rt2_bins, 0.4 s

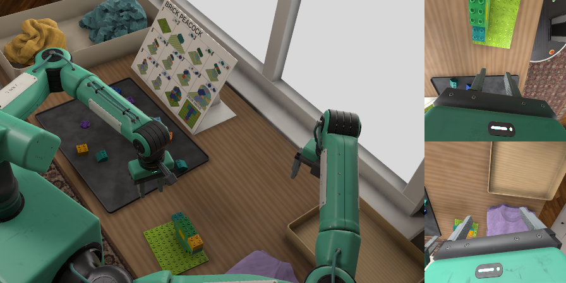R 623 -417 279, -1 0 -100, 0 -100 0, 110. L 439 -41 129, 1 0 -100, -88 47 -1, 43. Camera -204 -578 1225, 60 34 -73, 58 -81 10

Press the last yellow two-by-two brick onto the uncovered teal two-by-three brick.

0 128 128 128 128 128 128 0 139 203 118 128 128 122 154
